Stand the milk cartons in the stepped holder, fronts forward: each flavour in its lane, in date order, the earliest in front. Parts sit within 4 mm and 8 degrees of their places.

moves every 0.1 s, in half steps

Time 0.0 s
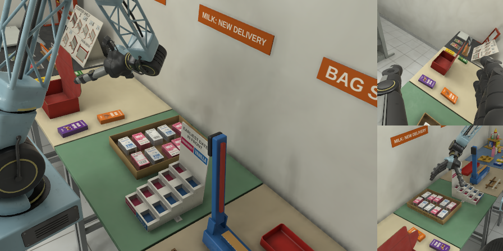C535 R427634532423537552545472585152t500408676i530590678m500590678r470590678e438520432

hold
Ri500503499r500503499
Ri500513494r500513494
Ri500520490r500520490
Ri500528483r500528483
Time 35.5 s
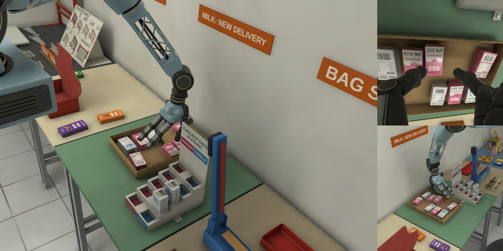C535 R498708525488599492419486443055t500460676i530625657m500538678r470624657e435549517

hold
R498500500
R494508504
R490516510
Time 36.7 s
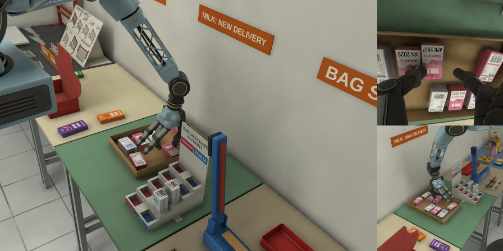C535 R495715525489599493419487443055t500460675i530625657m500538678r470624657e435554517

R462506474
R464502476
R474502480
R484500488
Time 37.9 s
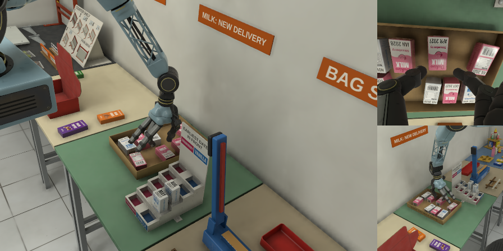C535 R489711526494600496418493443055t500460676i530625657m500538678r470624657e429546518

R504520502
R506540506502498500500
R506548502
R504540500
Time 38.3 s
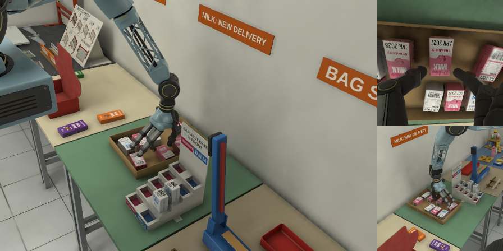C535 R490719527494600496419493442055t500460676i530625657m500538678r470624657e431552518

R500528500
R498518500
R500508500
hold
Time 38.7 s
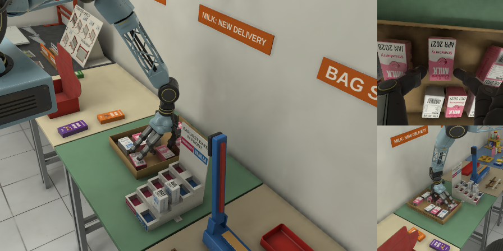C535 R490722527494600497419493442055t500460676i530625657m500538678r470624657e432556517

hold
R500500500
Rt500502500m500498500
Rt500505500m500495500
Rt500505500m500495500
Rt500505500m500495500
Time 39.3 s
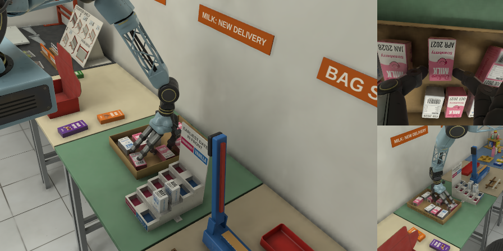C535 R490722527494600497419493442048t500463676i530625657m500535678r470624657e432556517

Rt500505500m500495500
Rt500501500m500498500
Rt500503499i500497503m500494498r500498502
Rt500504499i500493506m500492498r500493506
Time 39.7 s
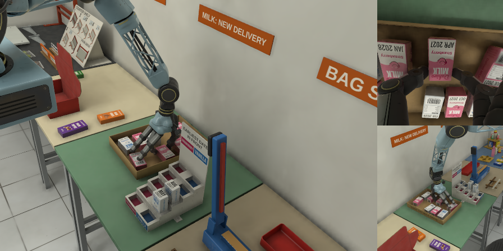C535 R490722527494600497419493442044t500465676i530623658m500532678r470624658e432556517

R500498500i500493506
R500488500t500506499i500492506m500492499r500492506
R500476500i500492506r500492506
R500456500i500492506r500492506
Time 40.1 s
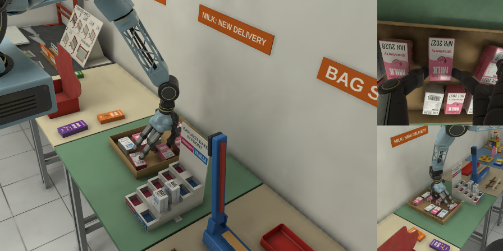C535 R490719527494600497419494442042t500466676i530614666m500532678r470614666e432553518

R500440500i500492505m500492498r500492505
R500426500i500492505r500493504
R500420498i500493504r500495503
R500422498i500493504r500494503
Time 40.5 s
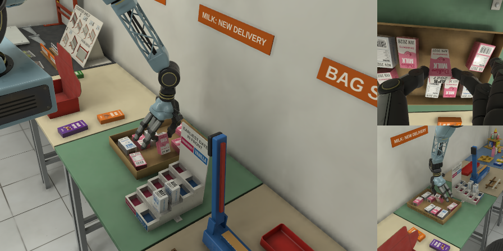C535 R490705527495600497419494442042t500466676i530605671m500532678r470606671e429541518

R500432498
R500458500i500495502r500495502
R500486500498498500500r500496502
hold
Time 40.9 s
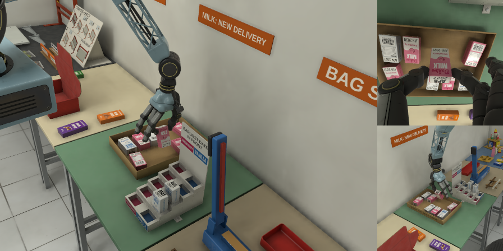C535 R490696526495600496419494441042t500466676i530599674m500532678r470600674e427533518

hold
R496494482504512502500t500506498m500490497
R492488464508522506500t500509498i500499501m500487496r500499501
R490486450512530506500i500498501m500486496r500498501
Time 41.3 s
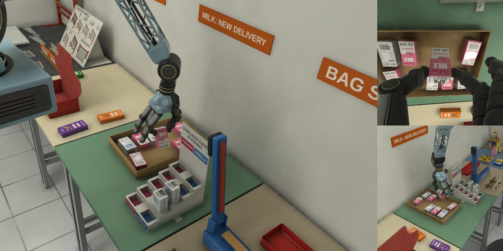C535 R489695522492600501414494450041t500466676i530598674m500531678r470598675e430530517

R490484444514534506500t500510498i500497502r500497501
R486484440516534506500r500497501
R486484440516534506500i500498501e564458468
R488484438516536506500e552468472
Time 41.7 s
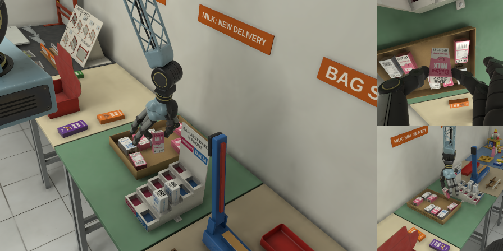C535 R486692510491598515404495473041t500467676i530595676m500531678r470595676e443519510

R486486440516536506500
R486486440516534504500
R486488440516534502500
R488486440518534500500
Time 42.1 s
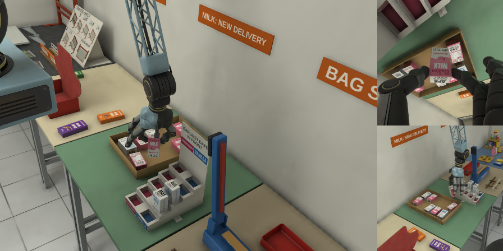C535 R483689499494596527400495495041t500467676i530595676m500531678r470595676e450516506

R488488438518534500500
R488488438516536500500
R486490440516536498500
R486492440516534496500
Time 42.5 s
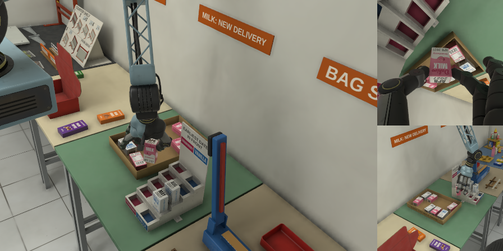C535 R480686485505591540403495524041t500467676i530595676m500531678r470595676e455519505

R486492440516534494500
R486492440516534494500
R486496438516536492500
R486498440516536492500
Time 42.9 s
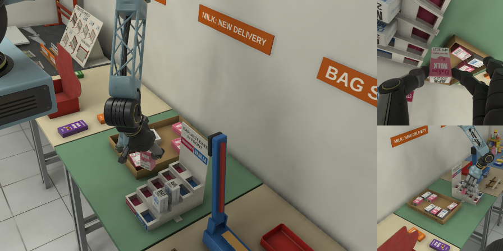C535 R478685473522586546412496548041t500467676i530595676m500531678r470595676e460527504

R486500440514534490500
R484504442514534490500
R484510444514534488500
R486518450512534488500
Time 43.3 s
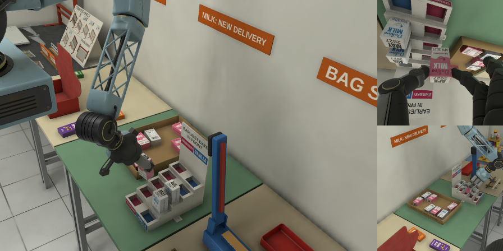C535 R475686461540579547427497568041t500467676i530595676m500531678r470595676e467541502

R488528456510530488500
R492538468508522492500
R494544480506514494500
R498530492
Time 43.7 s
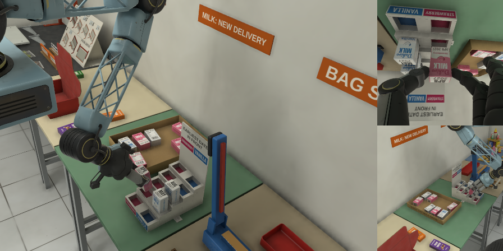C535 R474694455551574544438497578041t500467676i530595676m500531678r470595676e471558499

hold
hold
hold
R504506502502500496500
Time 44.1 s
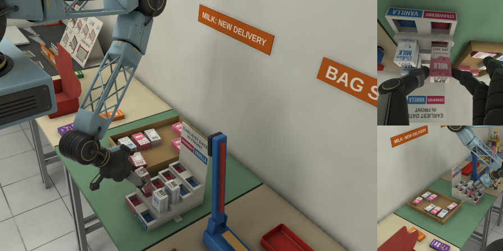C535 R474694455551574544438497578041t500467676i530595676m500531678r470595676e471560499

R506512502504500492500
R504514502504500492500
R500514500
R500518498
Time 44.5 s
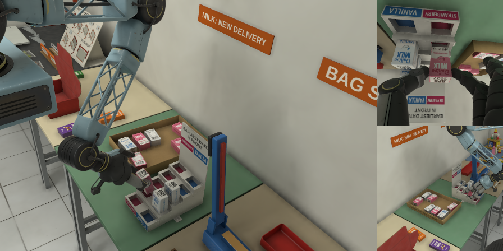C535 R475697456554571545438498578041t500467676i530595676m500531678r470595676e470566499

R498522498
R496516496
R494508496500500502500
R502506502494500510500
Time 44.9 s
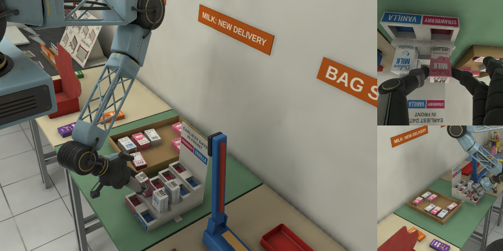C535 R474700455554571545438498578041t500467676i530595676m500531678r470595676e470569498

R512510508486500518500
R518512514482500524500
R518514514484500522500
R512508508490500514500
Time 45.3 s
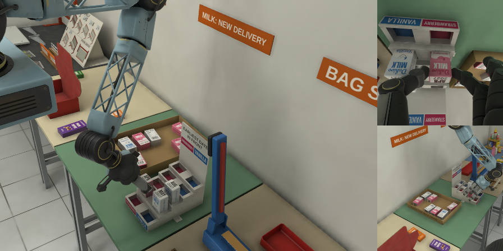C535 R477704457542583537438497578041t500467676i530595676m500531678r470595676e472556499

hold
hold
hold
R500498500t500507498m500489497
